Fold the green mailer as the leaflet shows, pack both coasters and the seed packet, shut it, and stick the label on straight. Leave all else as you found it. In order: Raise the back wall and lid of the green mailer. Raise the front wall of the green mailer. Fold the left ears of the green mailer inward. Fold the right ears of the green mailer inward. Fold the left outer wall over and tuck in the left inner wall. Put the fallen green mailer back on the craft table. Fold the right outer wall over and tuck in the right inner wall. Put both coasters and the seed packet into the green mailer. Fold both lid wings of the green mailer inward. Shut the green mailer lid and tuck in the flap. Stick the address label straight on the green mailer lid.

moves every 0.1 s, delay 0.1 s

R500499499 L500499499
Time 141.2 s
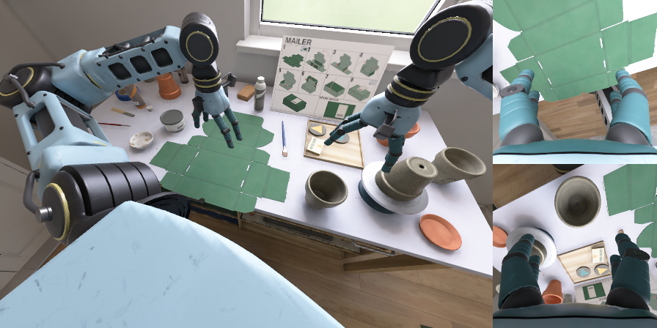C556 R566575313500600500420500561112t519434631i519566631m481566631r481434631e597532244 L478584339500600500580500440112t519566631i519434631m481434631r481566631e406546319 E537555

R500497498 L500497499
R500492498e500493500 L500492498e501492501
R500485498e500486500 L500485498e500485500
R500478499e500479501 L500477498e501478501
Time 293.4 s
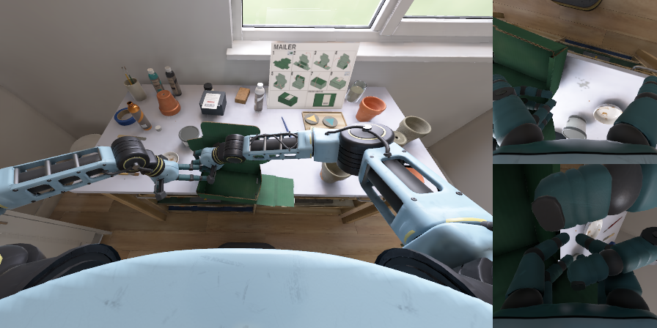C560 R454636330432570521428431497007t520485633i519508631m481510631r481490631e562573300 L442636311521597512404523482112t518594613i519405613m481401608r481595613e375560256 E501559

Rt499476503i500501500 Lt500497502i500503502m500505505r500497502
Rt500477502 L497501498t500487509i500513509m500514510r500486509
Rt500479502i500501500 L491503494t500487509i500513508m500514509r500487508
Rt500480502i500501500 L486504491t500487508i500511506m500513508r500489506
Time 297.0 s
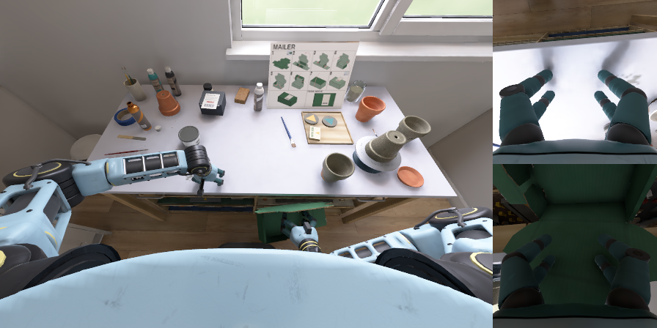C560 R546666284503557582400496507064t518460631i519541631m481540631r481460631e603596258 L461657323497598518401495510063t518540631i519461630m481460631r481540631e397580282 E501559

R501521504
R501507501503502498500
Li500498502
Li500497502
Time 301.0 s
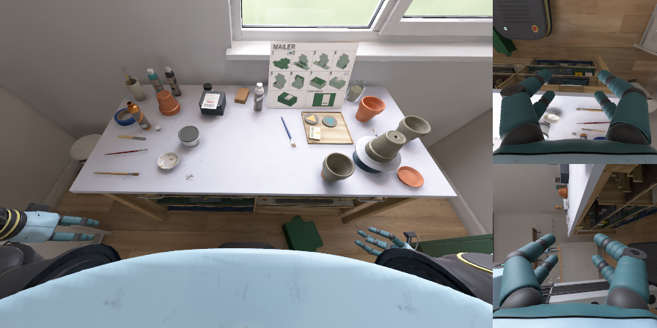C560 R601649266415516550518598501054t518465631i519535631m481535631r481465631e624568241 L381622268506600508400506502065t518540631i519459631m481459631r481540631e388527199 E501559

hold
R502499499
hold
hold
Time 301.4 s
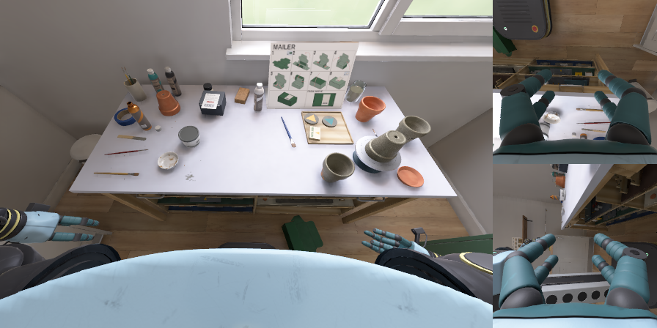C560 R603648265413518546524597506054t518465631i519535631m481535631r481465631e624566241 L381622268506600508400506502065t518540631i519459631m481459631r481540631e388527200 E501559

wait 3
L499500500
hold
hold
L499500500
hold
hold
E495500
E475502
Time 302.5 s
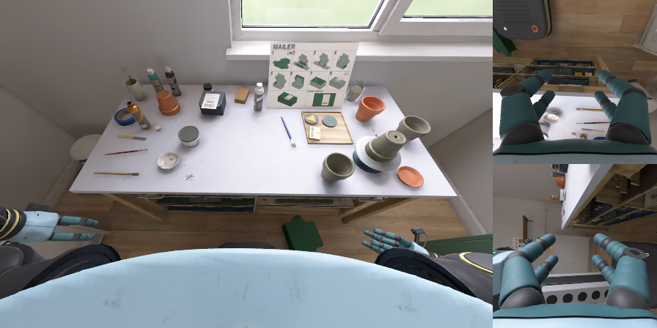C560 R602648266413518546523597506054t518465631i519535631m481535631r481465631e624566241 L380622267506600508400506501065t518540631i519459631m481459631r481540631e388527199 E500559

E443504
E410505
E387506
E380507
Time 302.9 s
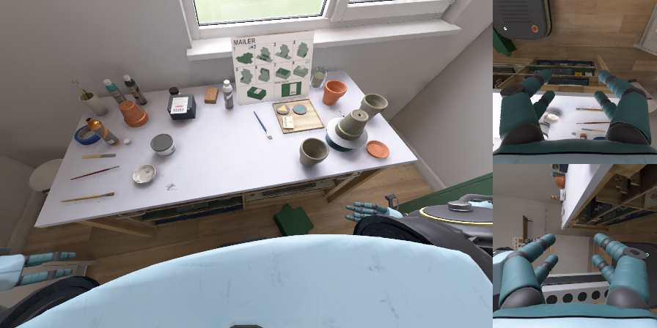C561 R587648297403518516520597513054t518465631i519535631m481535631r481465631e615566281 L376622228503600509405506470065t518540631i519459631m481459631r481540631e404527166 E482561

E391507
E419505
hold
hold
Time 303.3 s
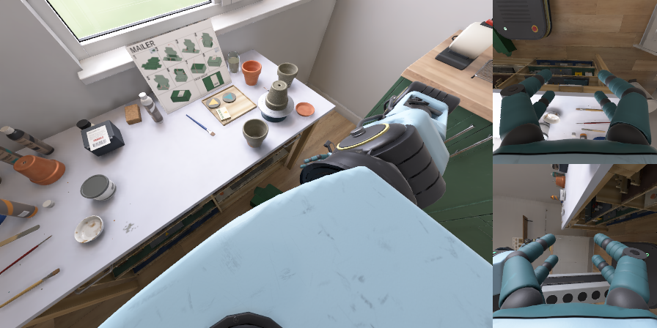C563 R555648326404518477514597520054t518465631i519535631m481535631r481465631e588566322 L387621181499600510424506435065t518540631i519459631m481459631r481540631e437526135 E459562

hold
hold
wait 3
L500501500
R500502500 L500503500
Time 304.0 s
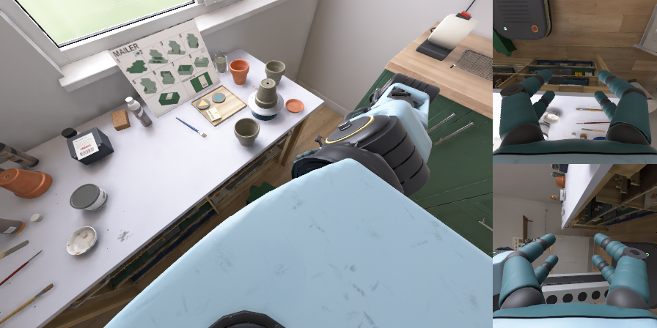C563 R553648327405518475513597520054t518465631i519535631m481535631r481465631e586566324 L388621179499600510425506434065t518540631i519459631m481459631r481540631e439526134 E458562

R500505500e499506501 L500506500e500506500
R500509500e500509501 L500510499e501511500
R499513500e501513500 L500514499e502515500
R500517499e501517500 L500517500e501518500
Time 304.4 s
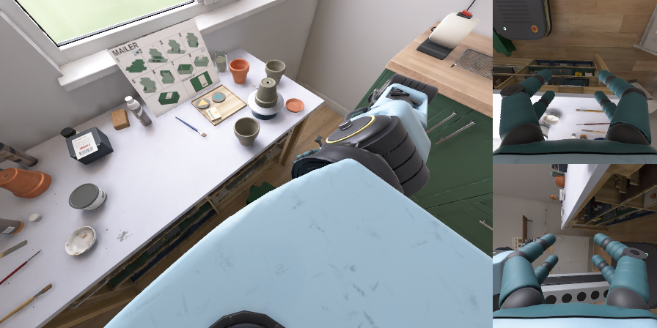C563 R553647328405518475514597520054t518465631i519535631m481535631r481465631e585566324 L388622179499600510425506434065t518540631i519459631m481459631r481540631e440527134 E458562

R500521499e500521500 L500520500e500521500
R500524500e499525500 L500524500e500524500
R500527500e498528500 L500528500e498526500
R500531500e497532500 L499531500e496526500
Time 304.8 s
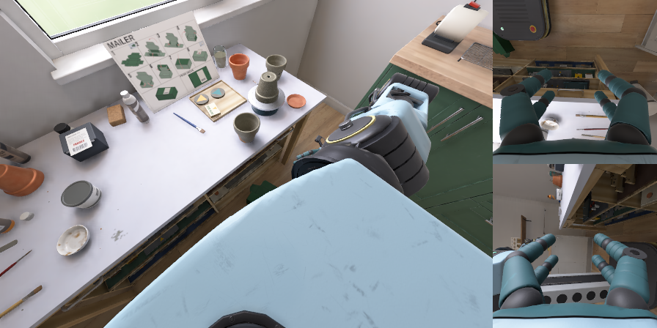C563 R553648328405518475513597520054t518465631i519535631m481535631r481465631e585567325 L388622179499600510425506434065t518540631i519459631m481459631r481540631e439528134 E458562

R500530500e498530500 L499530500e497526500
R500528500e499528500 L500528499e499526500
R500525500e500524500 L500525499e501525500
R500524499e501524500 L500524500e501525500
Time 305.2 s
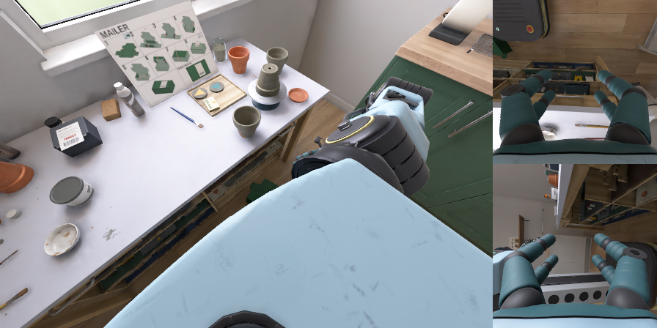C563 R553649328405518475513597520054t518465631i519535631m481535631r481465631e585569325 L388624179499600510425506434065t518540631i519459631m481459631r481540631e439528134 E458562

R500526499e500526500 L500526500e500526500
R500525500e500525500 L500525500e501526500
R500525500e500525500 L500525500e501526500
R500525500e500525500 L500525500e500525500
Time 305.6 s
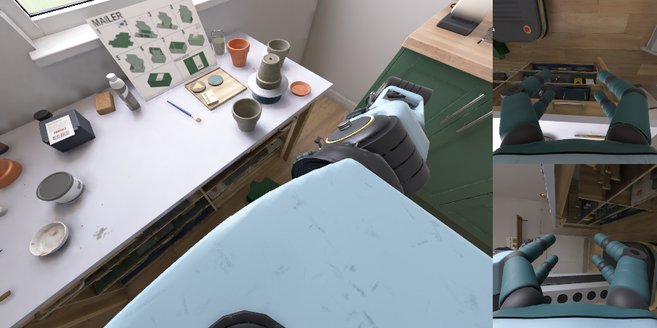C563 R553649328405518475513597520054t518465631i519535631m481535631r481465631e585569325 L388623179499600510425506434065t518540631i519459631m481459631r481540631e439528134 E458562

R500525499e500525500 L500525500e500525500
R500525500e500525500 L500526499e499525500
R499524500e500524500 L500525499e500525500
R500524500e500524500 L500524500e500524500
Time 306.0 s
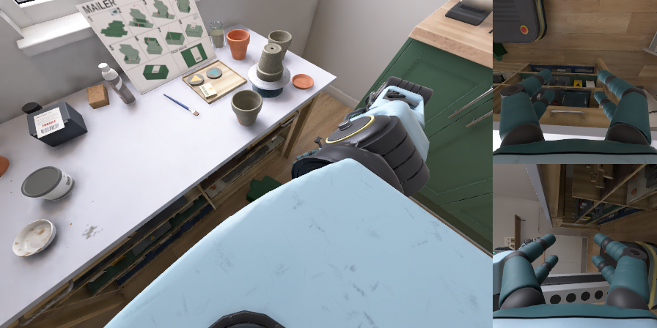C563 R553649328405518475513597520054t518465631i519535631m481535631r481465631e584569325 L388623179499600510425506434065t518540631i519459631m481459631r481540631e438528134 E458562

R500523500e501523500 L500523500e500524500
R500524500e501523500 L500524500e500524500
R500525500e500525500 L500526500e500525500
R500525500e500525500 L500525500e500526500
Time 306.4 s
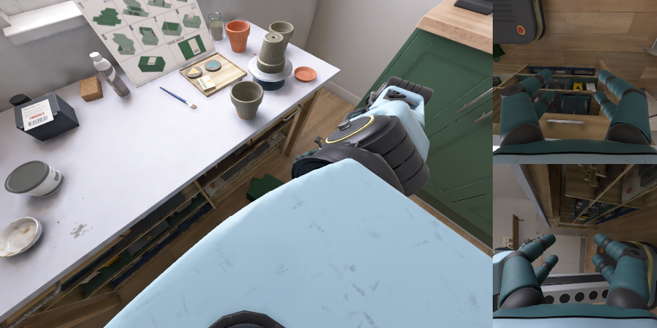C563 R553649328405518475514597520054t518465631i519535631m481535631r481465631e585569325 L388623179499600510425506434065t518540631i519459631m481459631r481540631e438528134 E458562

R500524500e500524500 L500524500e500525500
R500524499e500523500 L499523499e501524500
R500525499e500525500 L499525499e500525500
R500526500e500527500 L500527500e499526500
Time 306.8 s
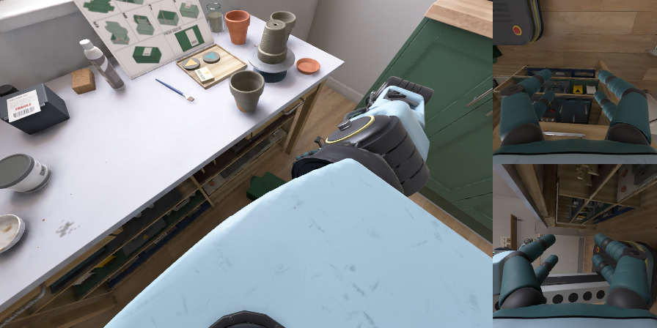C563 R553649327405518475513597520054t518465631i519535631m481535631r481465631e585569325 L388623179499600510425506434065t518540631i519459631m481459631r481540631e439528134 E458562

R500525500e500526500 L500526500e500526500
R499525500e500525500 L500526500e500525500
R499524500e501524500 L500524500e501525500
R500526500e500526500 L500526500e500525500
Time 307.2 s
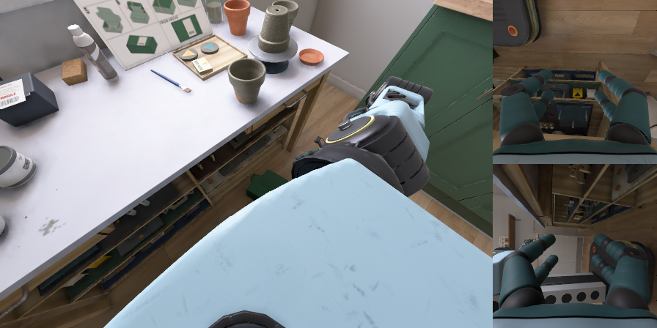C563 R553649328405518475513597520054t518465631i519535631m481535631r481465631e585569325 L388623179499600510425506434065t518540631i519459631m481459631r481540631e438528134 E458562

R500526500e500526500 L500526500e500526500
R500526500e500526500 L500526500e500526500
R500526499e500526500 L500526499e500526500
R500525499e500525500 L500525499e501525500
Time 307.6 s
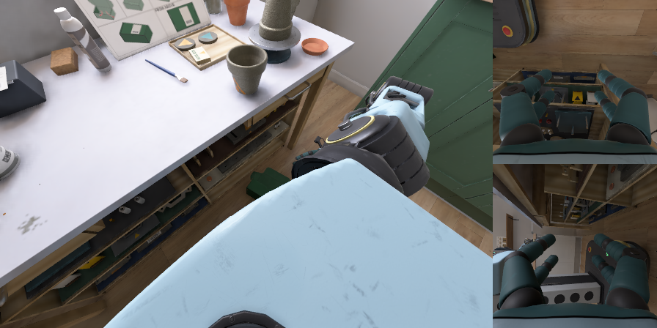C563 R553649328405518475513597520054t518465631i519535631m481535631r481465631e585569325 L388623179499600510425506434065t518540631i519459631m481459631r481540631e439528134 E458562

R500526500e500526500 L500526500e500526500
R500526500e500526500 L500526500e500526500
R500526500e500526500 L500526500e500526500
R500525500e500525500 L500526500e500526500
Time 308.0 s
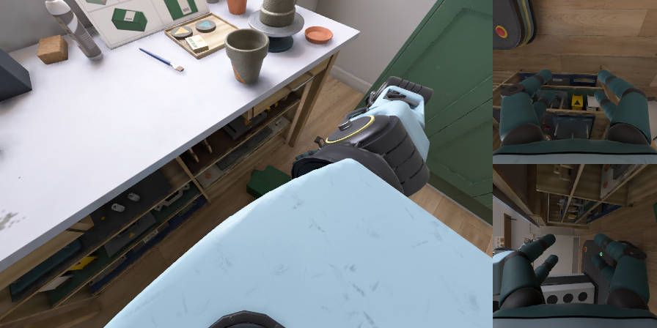C563 R553649327405518475513597520054t518465631i519535631m481535631r481465631e585569325 L388623179499600510425506434065t518540631i519459631m481459631r481540631e439528134 E458562

R500525500e500525500 L500526500e500526500
R500524500e501524500 L500524500e501526500
R500521500e503521499 L500521500e503525500
R500517500e503517499 L500518500e504523500
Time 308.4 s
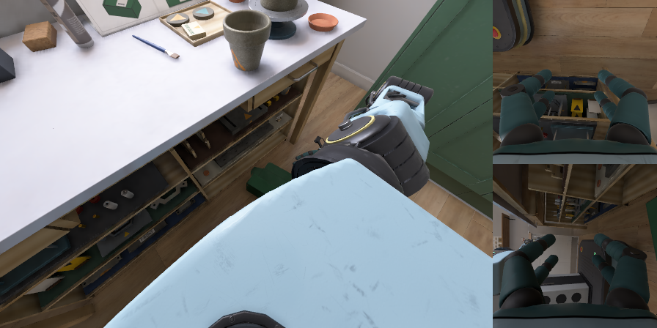C563 R553649328405518475513597520054t518465631i519535631m481535631r481465631e585568325 L388623179499600510425506434065t518540631i519459631m481459631r481540631e439528134 E458562

R500513500e502513500 L500514500e502517500
R500509500e500510500 L500510499e501511500
R500506500e500507500 L499506499e500506500
hold
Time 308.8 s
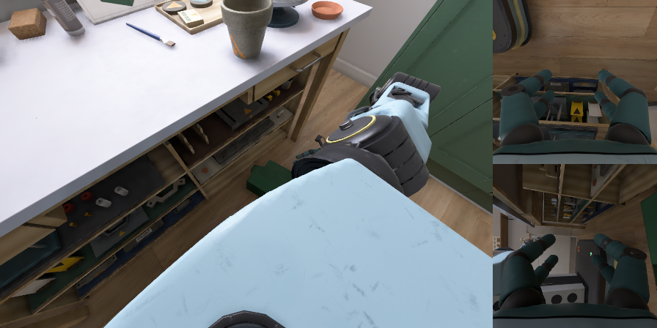C563 R553647328405518475514597520054t518465631i519535631m481535631r481465631e586566324 L388621179499600510425506434065t518540631i519459631m481459631r481540631e440527134 E458562

hold
hold
L500501500
R500503500 L500503500
R500507500e499508500 L500508500e500507500
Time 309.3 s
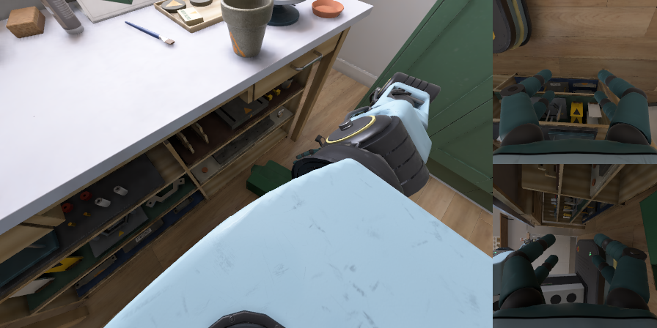C563 R553647328405518475513597520054t518465631i519535631m481535631r481465631e585566324 L388622179499600510425506434065t518540631i519459631m481459631r481540631e439527134 E458562

R500513499e500513500 L500513500e500514500
R500519499e501518500 L500519500e501520500
R500524500e500524500 L500524500e501524500
R500528500e499529500 L500529500e499527500
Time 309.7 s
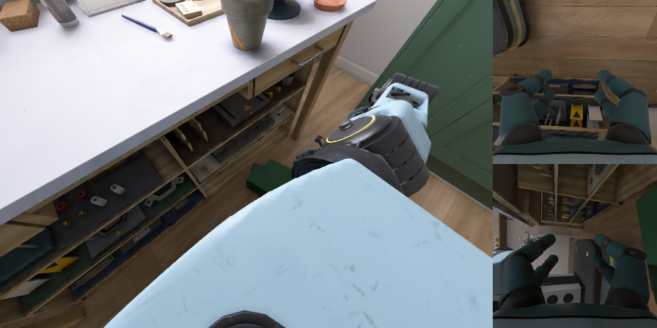C563 R553648327405518475514597520054t518465631i519535631m481535631r481465631e585566325 L388622179499600510425506434065t518540631i519459631m481459631r481540631e439527134 E458562

R500532500e497534500 L500533500e496528500
R500530500e497531500 L500531500e497526500
R500528500e498528500 L500527500e498525500
R500524500e500524500 L500523500e501523500
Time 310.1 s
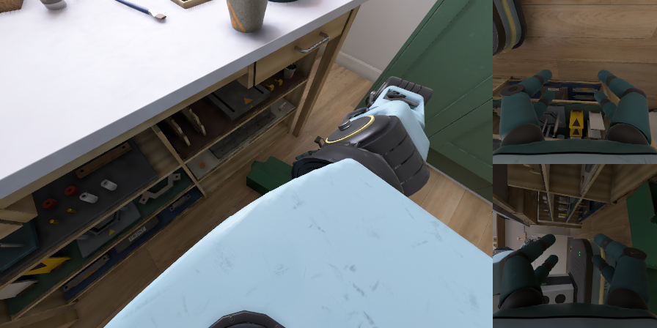C563 R553649328405518475513597520054t518465631i519535631m481535631r481465631e584568325 L388624179499600510425506434065t518540631i519459631m481459631r481540631e438527134 E458562

R500524500e501524500 L500524500e501524500
R500525500e501524500 L500525500e501525500
R500526500e500526500 L500526500e501526500
R500526500e500526500 L500526500e500526500
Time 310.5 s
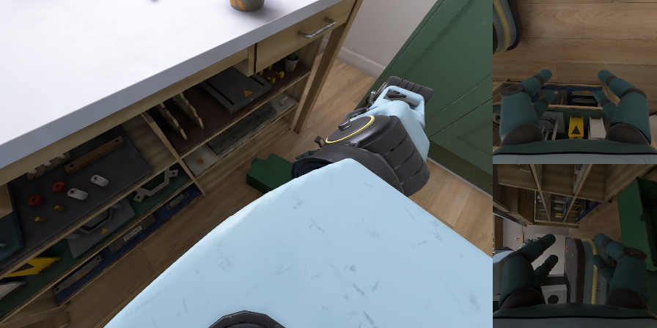C563 R553649328405518475513597520054t518465631i519535631m481535631r481465631e585567325 L388623179499600510425506434065t518540631i519459631m481459631r481540631e439527134 E458562

R500526500e500526500 L500527500e500526500
R500526499e500526500 L500527500e500526500
R500526499e500526500 L500526499e501526500
R500525500e500525500 L500525499e501526500
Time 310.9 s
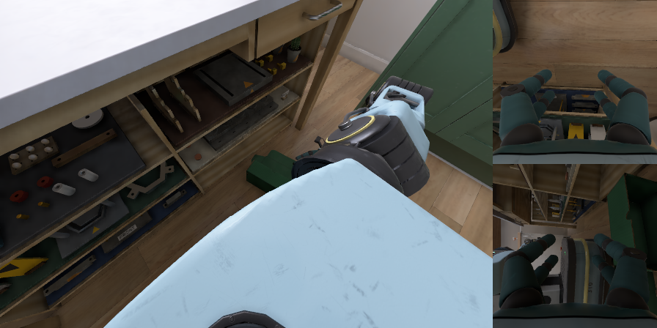C563 R553649327405518475513597520054t518465631i519535631m481535631r481465631e585567325 L388623179499600510425506434065t518540631i519459631m481459631r481540631e438527134 E458562

R500526500e500526500 L500526500e500526500
R500526500e500527500 L500527500e500527500
R500526500e500526500 L500526500e500527500
R500525500e500525500 L500525500e500526500
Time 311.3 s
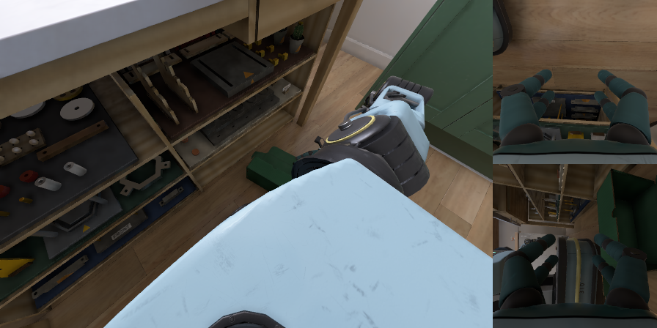C563 R553649327405518475513597520054t518465631i519535631m481535631r481465631e585567325 L388623179499600510425506434065t518540631i519459631m481459631r481540631e439527134 E458562

R500525500e500525500 L500525500e500525500
R500525500e501525500 L500525500e500525500
R500522500e502522499 L500522500e502525500
R500517500e504516499 L500517500e504522500
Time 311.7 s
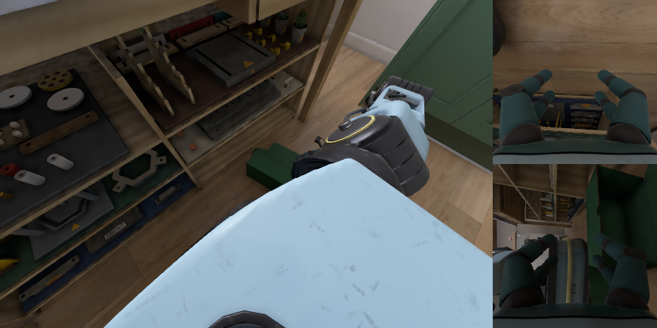C563 R553649327405518475513597520054t518465631i519535631m481535631r481465631e585567325 L388623179499600510425506434065t518540631i519459631m481459631r481540631e439527134 E458562

R500511500 L500511500e503515500
L500506500
Rm500504501
Rm500506501
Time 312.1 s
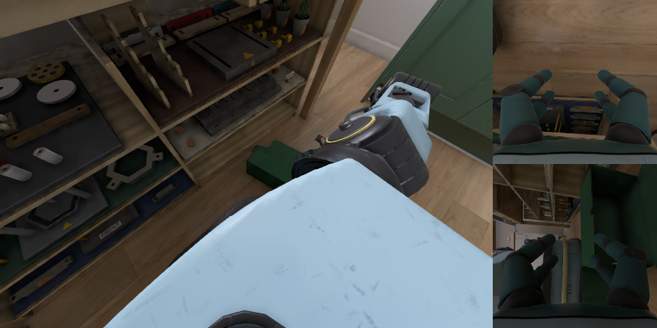C563 R553647328405518475514597520054t518465631i519535631m481531630r481465631e586565324 L388621179499600510425506434065t518540631i519459631m481459631r481540631e440526134 E458562

Rm500507501
Rm500508501
Rm500509501
R499502500500499500500t500501500i500498500m500503501r500502500
R497507502498498501500t500505500i500493499m500496500r500507499
R495512504496497503500t500508499i500488498m500490498r500513498
R494516506495497503500t500501500i500500501m500504500r500501500
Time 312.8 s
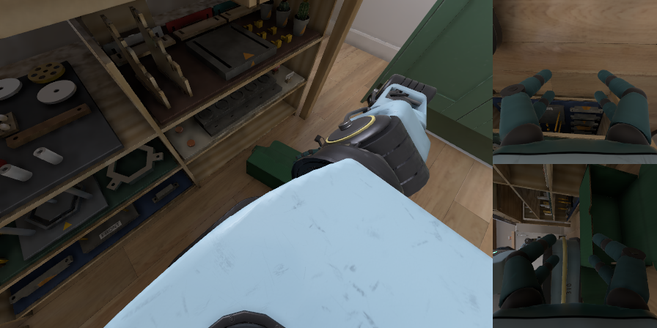C563 R552649328405517473512598518044t518469631i519530630m481528630r481470631e584569325 L388621179499600510425506434065t518540631i519459631m481459631r481540631e440526134 E458562

R494516506495497503500i500503501
R494516506495496503500t500496501i500506501m500507501r500494501
R492514505495497503500i500503500
R487510501496498502500
